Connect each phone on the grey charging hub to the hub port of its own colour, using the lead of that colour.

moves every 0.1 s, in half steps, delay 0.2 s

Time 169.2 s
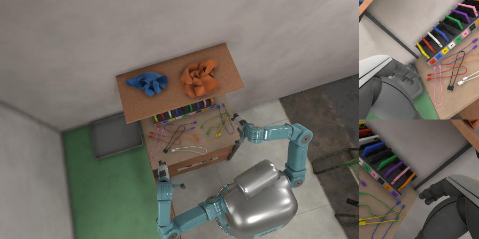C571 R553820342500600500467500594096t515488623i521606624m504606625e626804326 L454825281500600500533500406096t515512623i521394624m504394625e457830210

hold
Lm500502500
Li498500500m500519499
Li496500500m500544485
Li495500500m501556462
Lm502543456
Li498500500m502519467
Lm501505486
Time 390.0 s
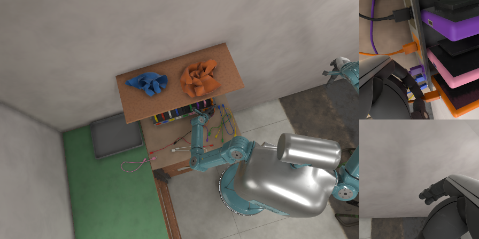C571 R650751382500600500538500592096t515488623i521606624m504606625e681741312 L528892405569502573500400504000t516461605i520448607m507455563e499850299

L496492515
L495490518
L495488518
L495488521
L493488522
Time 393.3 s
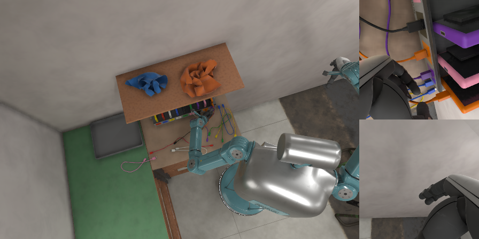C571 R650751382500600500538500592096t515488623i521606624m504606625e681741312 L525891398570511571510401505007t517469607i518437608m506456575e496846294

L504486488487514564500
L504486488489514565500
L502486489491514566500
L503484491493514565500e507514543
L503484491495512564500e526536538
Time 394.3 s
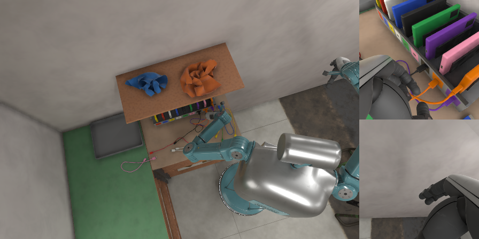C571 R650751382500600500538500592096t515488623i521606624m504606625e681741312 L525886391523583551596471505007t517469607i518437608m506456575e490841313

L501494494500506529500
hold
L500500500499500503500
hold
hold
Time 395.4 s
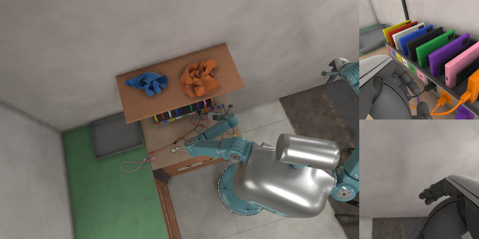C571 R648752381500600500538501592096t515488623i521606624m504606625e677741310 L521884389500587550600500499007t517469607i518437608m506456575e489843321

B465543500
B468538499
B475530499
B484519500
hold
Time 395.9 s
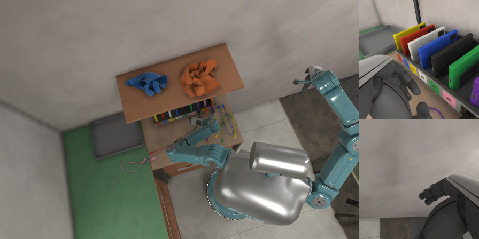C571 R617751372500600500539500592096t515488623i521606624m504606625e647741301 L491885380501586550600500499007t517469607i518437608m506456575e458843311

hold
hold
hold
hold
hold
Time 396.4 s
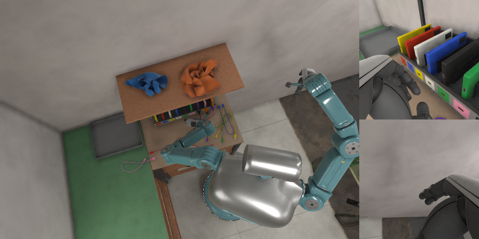C571 R614752371500600500539500592096t515488623i521606624m504606625e645741300 L488884379500586550600500499007t517469607i518437608m506456575e456843311

hold
hold
B503496500
B511486500
B520475500
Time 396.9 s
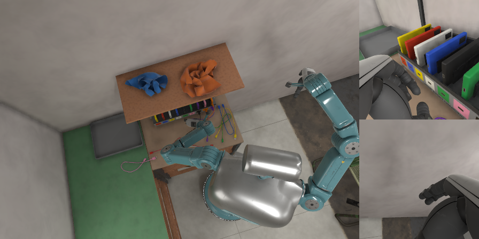C571 R614751371500600500538500592096t515488623i521606624m504606625e645741300 L488885378500586550600500499007t517469607i518437608m506456575e456843311

B524471500
B521475500
B512486501
hold
hold
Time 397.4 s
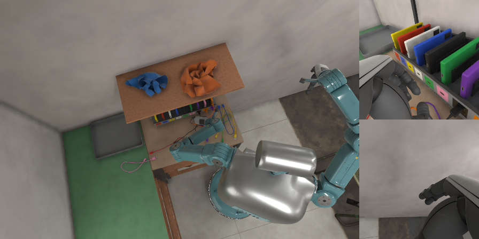C571 R630752375500600500539501592096t515488623i521606624m504606625e659741305 L503884383500587550600500499007t517469607i518437608m506456575e470843315

hold
hold
hold
hold
hold
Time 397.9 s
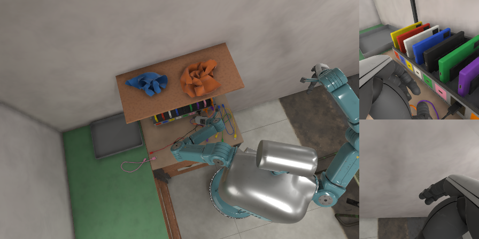C571 R629751375500600500538500592096t515488623i521606624m504606625e660741305 L503885383500586550600500500007t517469607i518437608m506456575e471843315

hold
hold
L484502487e490496475
L464506471500502500500t500501500i500499500e480490446
L443510454500504500500e470478412
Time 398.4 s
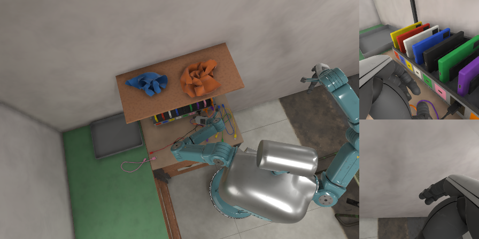C571 R629751375500600500538500592096t515488623i521606624m504606625e660741305 L503885383500586550600500500007t517469607i518437608m506456575e471843315

L426512444500506500500e460454401
L416512439500506500500e464442389
L416512439500506500500e487452376
L413514435500504500500e514466363
L413514435501504502500e534472364
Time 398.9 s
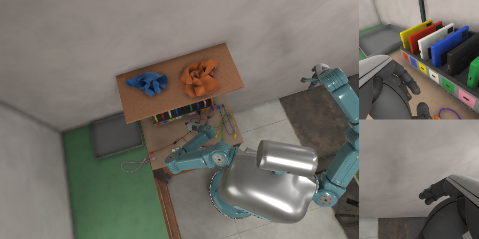C571 R629751375500600500538500592096t515488623i521606624m504606625e660741305 L487887371503587550600499496008t517469606i518436608m506456575e463834294

L413512435501504502500e547476377
L414512437501506502500e555478391
L414514437501506502500e557482409
L414514437501506502500e555486427
L414514437500504500500e547488444
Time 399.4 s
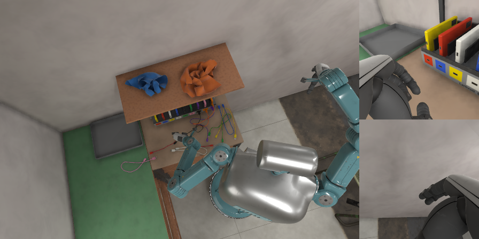C571 R629751375500600500538500592096t515488623i521606624m504606625e660741305 L465890355505587550600499491008t517469606i518436608m506456575e472826261

L416512439500504500500e537488458
L416512439500506500500e530492470
L418514439500508500500e526498478
L433512451500514500500e515500487
L449508464500520500500e507502496
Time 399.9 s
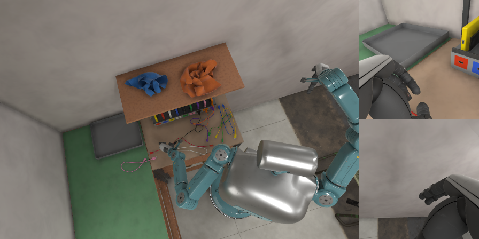C571 R629751375500600500538500592096t515488623i521606624m504606625e660741305 L442894338508587549599499486008t517469606i518436608m506456575e482822247

L458506470501524502500e500500500
L462506472501524502500e493498504
L467506476498524501500e488498508
L471504481498524501500e486502512
L474504483500524500500e492512513
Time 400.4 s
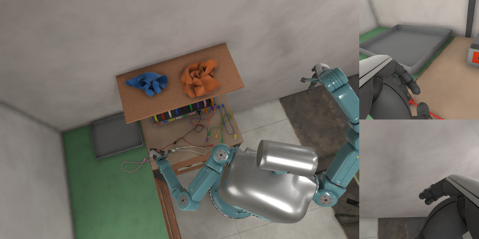C571 R629751375500600500538500592096t515488623i521606624m504606625e660741305 L429896327516586548595499469008t517469606i518436608m506456575e484822246

L474502483500526500500
L472502483500528500500
L462506475500538500500e491552544
L452510467498548501500
L454512468501550502500
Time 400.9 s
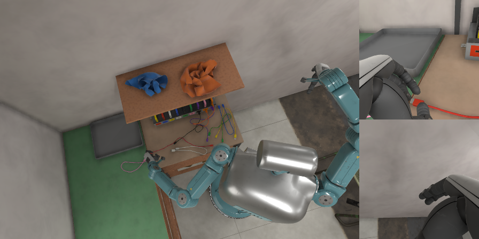C571 R629751375500600500538500592096t515488623i521606624m504606625e660741305 L421897321528587542584499446008t517469606i518436608m506456575e481830253

L467514476501542502500
L478520481498534501500
L486522486498530501500
L497528495498524501500
L507528503497516499500
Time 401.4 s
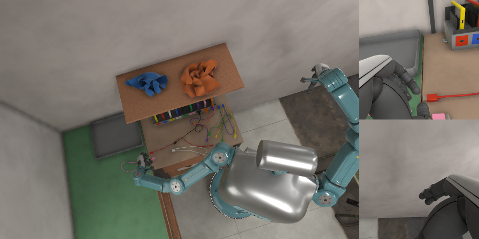C571 R629751375500600500538500592096t515488623i521606624m504606625e660741305 L412901315541586530558501419008t517469606i518436608m506456575e467832275

L507518503497508499500
hold
hold
hold
hold
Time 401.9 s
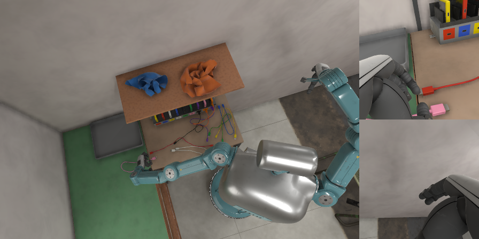C571 R629751375500600500538500592096t515488623i521606624m504606625e660741305 L413905315543587525550500413008t517469606i518436608m506456575e463832285

hold
L506510498500492500500t500502500i500499500
L510518501500484500500
L514526500500476500500t500501500m500501500
L517528503500474500500
L516528506500482500500
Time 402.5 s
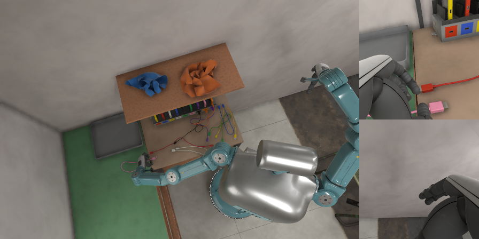C571 R629751375500600500538500592096t515488623i521606624m504606625e660741305 L414907315542587527554500416010t517471606i518435608m506456575e467834279

L513524508501492502500
L511522509
L510522508
L509518506
L506514506t500497500i500503500
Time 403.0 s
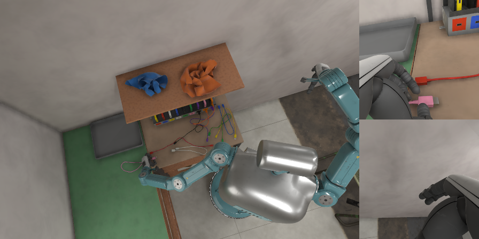C571 R629751375500600500538500592096t515488623i521606624m504606625e660741305 L417914317538587532565500424009t517471606i518435608m506457575e474840272

L502508503t500495500i500506500
L501508502
Li501505500
L502510499t499501499i500501499m500500499
Lt500497498i501504497m500500497
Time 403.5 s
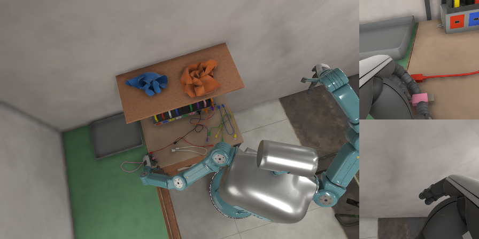C571 R629751375500600500538500592096t515488623i521606624m504606625e660741305 L418916318538587533565501424005t518468606i518439608m506457575e475841274

Lt500494497i501507496
Lm500500497
Lt500493498i501507498m500500497
Li501508498m500500497
Lt499493497m500500497
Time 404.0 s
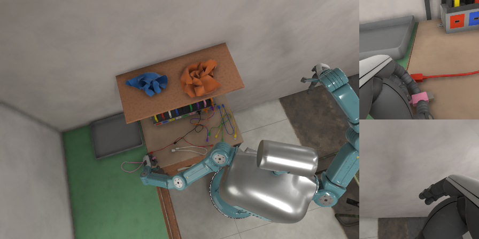C571 R629751375500600500538500592096t515488623i521606624m504606625e660741305 L418916318538587533565501424003t519467605i518440606m506457572e474841274

hold
L503506498t499492497m500500497
L503502498
L499496496m500500497
L496488493
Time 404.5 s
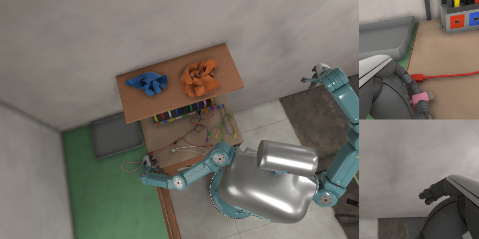C571 R629751375500600500538500592096t515488623i521606624m504606625e660741305 L418916318537587533565501424003t519467606i518440607m506457567e475841273

L493472500499498498500t500494497i501507497m500499498
L491452511500494500500t500497498i501504498m500499498
L492434524500492500500t500498498
L497418538500490500500m500499499e502458448
L500410550502488499500t500497499e500458454
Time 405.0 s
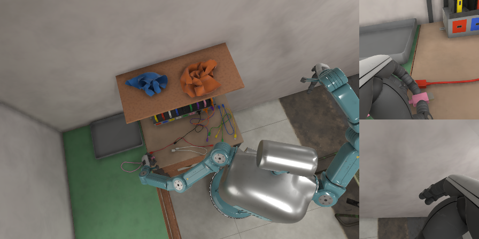C571 R629751375500600500538500592096t515488623i521606624m504606625e660741305 L417909319537587533567500426003t518467606i518440608m506456563e475837267

L502406554502486499500t500496498i501505497e505474468
L500404553502482499500t500495498i501506497e510490479
L497404553502480499500t500494497e508500490
L498406552502480499500t500493497i501507496e506508501
L500404553500478500500i501508496e503516512
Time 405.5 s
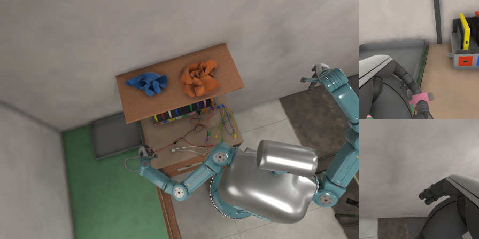C571 R629751375500600500538500592096t515488623i521606624m504606625e660741305 L416887331533587537574500433004t518467606i518440608m506455563e476831259

L497404553500478500500e498522526
L496406551502478499500t500491496i502509496e487516531
L500408550502478499500e480508535
L506410552500480500500e477502537
L523422545500484500500e480498528
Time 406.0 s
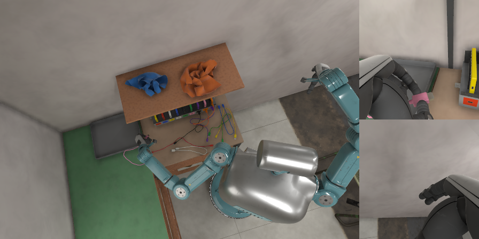C571 R629751375500600500538500592096t515488623i521606624m504606625e660741305 L415860346525587543587500450004t518467606i518441608m506455563e475834265

L549444537500488500500e493498507
L577464528
L595476523502500499500
L603484520507510496500
L604486519514520493500
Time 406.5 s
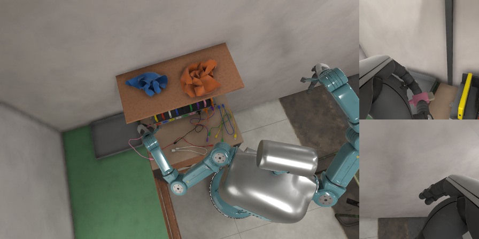C571 R629751375500600500538500592096t515488623i521606624m504606625e660741305 L427844356519587546592500460003t519467606i519441608m506455563e474835267

L604488519520532487500
L604488519524542482500
L604488519527546479500
L605486521527548475500
L604486522525548473500
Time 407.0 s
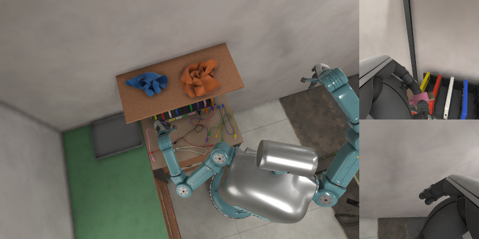C571 R629751375500600500538500592096t515488623i521606624m504606625e660741305 L455840361539577551580500439003t519467606i519441608m506455563e482842264

L601486521523548473500e511518512
L589488517518540473500e506514513
L568490515514532478500e503512515
L542494508507520486500e503510515
L518498505503510493500t500494497i501507496e501506509
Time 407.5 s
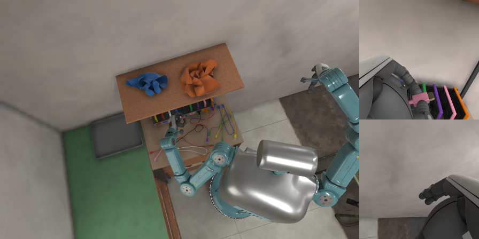C571 R629751375500600500538500592096t515488623i521606624m504606625e660741305 L482836366572554542551500414003t519467606i519441608m506455563e485847268

Lt499497499i500504498e499502503
hold
hold
Lt500496498
hold
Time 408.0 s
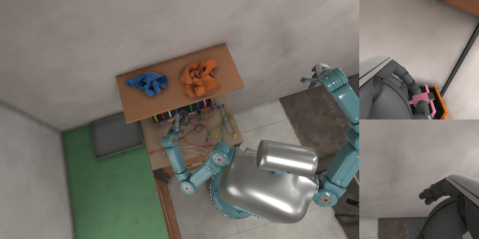C571 R629751375500600500538500592096t515488623i521606624m504606625e660741305 L486835367577550538545500411004t518467606i518441608m506455563e485848269

hold
hold
hold
hold
hold
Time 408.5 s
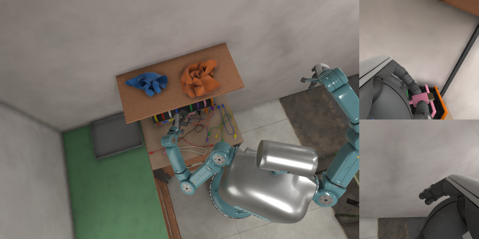C571 R629751375500600500538500592096t515488623i521606624m504606625e660741305 L486835367577550539545500411004t518467606i518441608m506455563e485848269

hold
hold
hold
hold
hold
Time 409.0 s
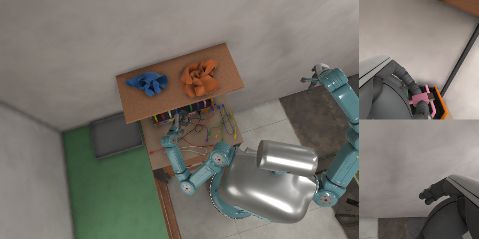C571 R629751375500600500538500592096t515488623i521606624m504606625e660741305 L486835367577550539545500411004t518467606i518441608m506455563e485848269

hold
L504514499498488504500
L506530498496472508500
L503544501492456513500
L494550506488444515500
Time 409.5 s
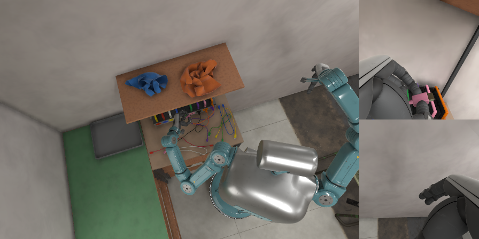C571 R628751375500600500538500592096t515488623i521606624m504606625e660741305 L486837367574552542550499413004t518467606i518441608m506455563e489849266

L472560519488438515500i501505497m500500501e570542508
L452570530486438514500e569556543
L459574540482438512500t501495498i501506497e570560569
L481570544480436509500t500494498m500500499e562550574
L510556539478436507500t500493497i501507496e551540576
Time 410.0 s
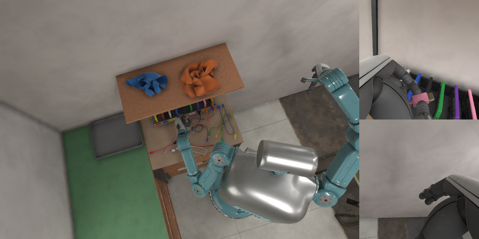C571 R629751375500600500538500592096t515488623i521606624m504606625e660741305 L478853372539565565586500449004t518467606i518441608m506455564e507860271

L533540531478436507500t501492497i502508496e538532578
L544520512479436504500t501491496i502509495e522524576
L545506489481438503500e509514571
L542514465484450501500e519508535
L536532449487464499500e520502494
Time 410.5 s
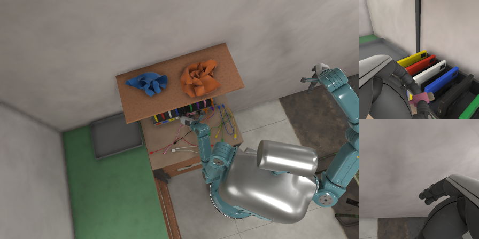C571 R629751375500600500538500592096t515488623i521606624m504606625e660741305 L483865379499578562600499503003t519467606i519441608m506455563e516867290

L530554448489474498500e512494463
L525568459492480498500e496490455
L522584478493484497500t500493497i501508496e495492467
L520598494493486497500t500496498i501505497e491496487
L518602502494486499500t500497499e494500502
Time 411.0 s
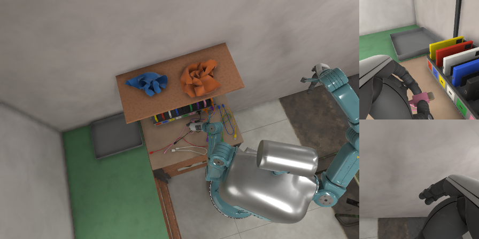C571 R629751375500600500538500592096t515488623i521606624m504606625e660741305 L491875368483583553596500529003t519467606i519441608m506455563e518866285

L517598508496486498500t500496498e506504513
L507582524496488498500t500494498i501506497e514508532
L497564545t500493497i501507496e512510550
L486546565499496498500t500492497e487508567
L481534575t500492496i501508495e466504578
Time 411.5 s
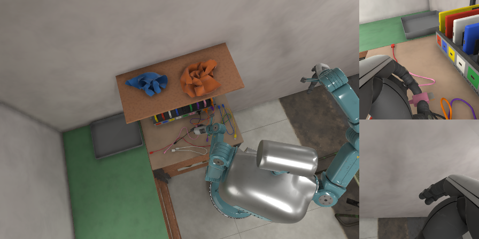C571 R629751375500600500538500592096t515488623i521606624m504606625e660741305 L495901371478586546591501542004t519467606i519441608m506455563e519867289

L476524576t500491496i501509495e456498578
L480520567e466494568
L485510546
L492504527
Lt500492496i502508496
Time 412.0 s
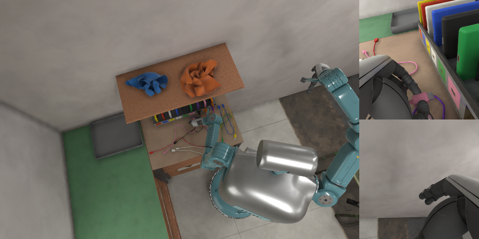C571 R629751375500600500538500592096t515488623i521606624m504606625e660741305 L490909389478586546590501543003t519467606i518441608m506455563e512867307

L499500503t499495498i501505498
L500500500t500496498
Lm500500501
Lt500496498
hold
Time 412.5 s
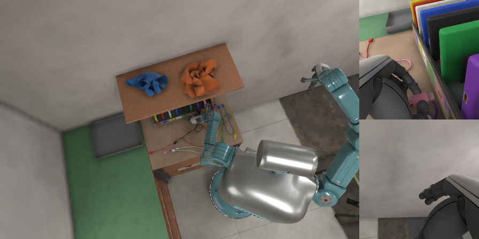C571 R629751375500600500538500592096t515488623i521606624m504606625e660741305 L489909391478586546590500543004t518467606i518441608m506455563e512867308

hold
L499500503498502501500
L497500507499502503500
L497500509
L497500509
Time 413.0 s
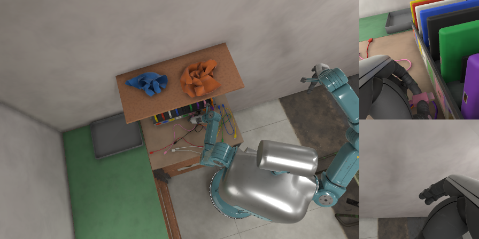C571 R629751375500600500538500592096t515488623i521606624m504606625e660741305 L489909391478586546591501542004t518467606i518441608m506455563e512867308

L497498509
L498500508t500495498i501506497
L498500508499500503500t500494498
L498500508t500496498i501505497
L499500506500500500500t500495498
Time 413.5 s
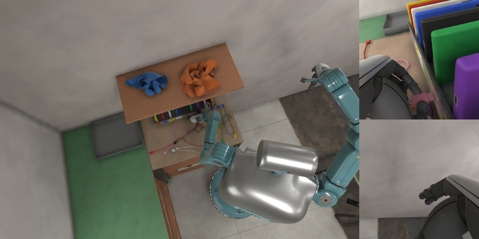C571 R629751375500600500538500592096t515488623i521606624m504606625e660741305 L488909393478586546591501542004t518467606i518441608m506455563e511867310

Li501506497
Lt501494498i502507497m500500499
Lt501493497i502508496
Lt501492497i502509496
L499500503t502487494i502513493m500500501
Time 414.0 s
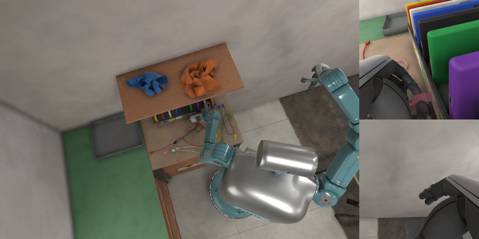C571 R629751375500600500538500592096t515488623i521606624m504606625e660741305 L488909394477586546591502542004t517467606i518441608m506455563e512867311

Lt502483490i503517489m500500501
L499498506t502482490
L497498509500498500500i502518489
L497498509501494497500m500500499
L499498510503488493500
